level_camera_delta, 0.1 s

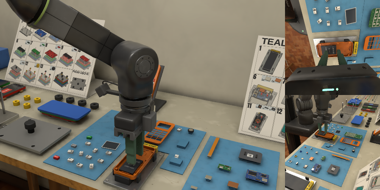R -13 405 583, 0 100 0, 42 0 91, 30. Camera 454, 0 40 92, 100 -1 0

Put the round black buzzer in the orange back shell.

R526497529500490500496
